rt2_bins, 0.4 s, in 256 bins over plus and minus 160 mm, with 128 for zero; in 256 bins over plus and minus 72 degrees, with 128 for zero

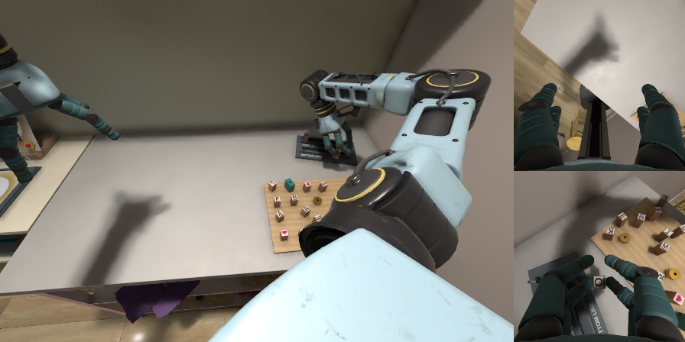R 229 -608 902, -61 -9 -79, -16 99 0, 13, tips 19 -15 131, 19 15 131, -19 16 132, -19 -16 132. L 513 -30 1122, 0 0 -100, 0 -100 0, 112, tips 19 66 131, 19 -66 131, -19 -66 131, -19 66 131. Base. Camera 105 -60 1355, 44 -48 -76, -74 -68 0

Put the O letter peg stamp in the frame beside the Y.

0 187 101 128 128 128 150 224 128 128 128 128 128 128 128 127 128 128 130 127 128 128 128 128 128 128 0 128 128 128 128 128 128 128 128 128 128 128 128 128 128 128
